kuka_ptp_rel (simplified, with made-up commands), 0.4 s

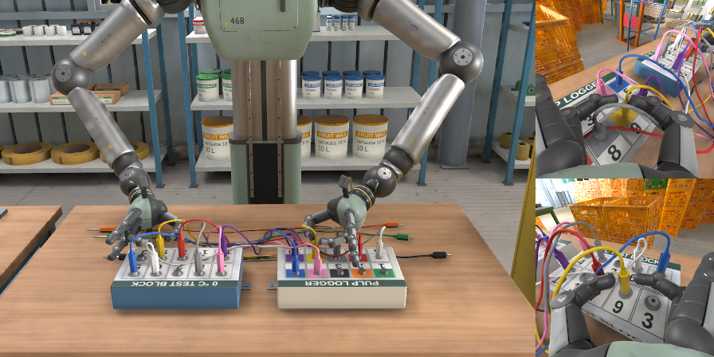R joints 21 54 -86 94 43 -1 142, 530 -211 97, 87 43 -24, 44 -90 1, 24, tips 0 -22 129, 23 103 129, 0 20 130, -23 103 129. L joints 46 51 -110 93 34 4 148, 532 127 101, 66 -69 -31, -72 -69 -1, 14, tips 0 15 129, 23 -102 129, 0 -16 131, -23 -102 130. Torso joints 881. Base. Camera 1563 66 671, -92 -3 -38, -3 100 -2

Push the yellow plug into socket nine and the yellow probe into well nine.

R: GRIP(23.7)
L: PTP_REL {A1 0.03, A2 -0.03, A3 0.02, A4 -0.04, A5 -0.05, A6 0.00, A7 0.04}
L: GRIP(4.3)
L: SET_thumb({thumb_x 0.0, thumb_y 3.2, thumb_z 0.2})
L: SET_middle({middle_x 0.0, middle_y 5.3, middle_z 0.0})
L: SET_ring({ring_x 0.0, ring_y 1.2, ring_z 0.2})
